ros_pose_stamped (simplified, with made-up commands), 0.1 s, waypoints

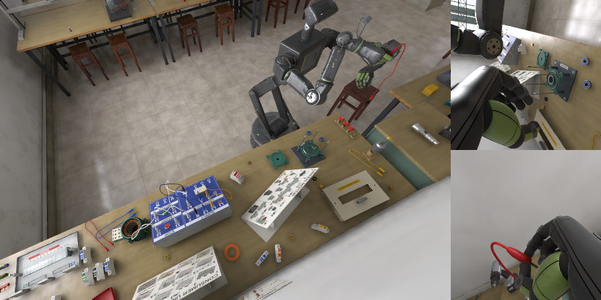R 511 -60 1406, 55 80 -23, 82 -57 1, 0, tips 18 36 106, 19 56 107, 7 45 62, -10 43 56, -22 42 51. L 471 20 1147, 47 -35 -81, 59 81 -1, 25, tips 15 -27 124, 21 -67 125, 4 -67 126, -13 -68 122, -27 -70 109. Base. Camera 704 -1171 2018, -42 30 -86, 63 77 -4
right_pose: {position: {x: 0.5107, y: -0.0596, z: 1.4055}, orientation: {x: -0.694, y: -0.367, z: -0.549, w: 0.287}}
right_gripper: {position: 0.0000}
right_thumb: {thumb_x: 0.0179, thumb_y: 0.0360, thumb_z: 0.1056}
right_index: {index_x: 0.0188, index_y: 0.0564, index_z: 0.1072}
right_middle: {middle_x: 0.0067, middle_y: 0.0450, middle_z: 0.0625}
right_ring: {ring_x: -0.0102, ring_y: 0.0428, ring_z: 0.0557}
right_little: {little_x: -0.0219, little_y: 0.0418, little_z: 0.0511}
left_pose: {position: {x: 0.4710, y: 0.0203, z: 1.1474}, orientation: {x: 0.294, y: 0.905, z: -0.099, w: 0.292}}
left_gripper: {position: 0.0250}
left_thumb: {thumb_x: 0.0146, thumb_y: -0.0268, thumb_z: 0.1242}
left_index: {index_x: 0.0207, index_y: -0.0667, index_z: 0.1251}
left_middle: {middle_x: 0.0041, middle_y: -0.0668, middle_z: 0.1255}
left_ring: {ring_x: -0.0127, ring_y: -0.0676, ring_z: 0.1219}
left_little: {little_x: -0.0275, little_y: -0.0696, little_z: 0.1093}
base: {forward: 0.0000, left: 0.0000, turn_left: 0.000}

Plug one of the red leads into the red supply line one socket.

right_pose: {position: {x: 0.5095, y: -0.0593, z: 1.4053}, orientation: {x: -0.696, y: -0.371, z: -0.546, w: 0.284}}
right_thumb: {thumb_x: 0.0200, thumb_y: 0.0460, thumb_z: 0.1012}
right_index: {index_x: 0.0206, index_y: 0.0468, index_z: 0.1019}
right_middle: {middle_x: 0.0066, middle_y: 0.0450, middle_z: 0.0629}
right_ring: {ring_x: -0.0103, ring_y: 0.0430, ring_z: 0.0553}
right_little: {little_x: -0.0213, little_y: 0.0411, little_z: 0.0514}
left_pose: {position: {x: 0.4707, y: 0.0206, z: 1.1473}, orientation: {x: 0.294, y: 0.905, z: -0.099, w: 0.292}}
left_thumb: {thumb_x: 0.0145, thumb_y: -0.0263, thumb_z: 0.1241}
left_index: {index_x: 0.0206, index_y: -0.0672, index_z: 0.1248}
left_middle: {middle_x: 0.0041, middle_y: -0.0673, middle_z: 0.1252}
left_ring: {ring_x: -0.0127, ring_y: -0.0669, ring_z: 0.1218}
left_little: {little_x: -0.0279, little_y: -0.0698, little_z: 0.1096}
base: {forward: 0.0000, left: 0.0006, turn_left: 0.000}
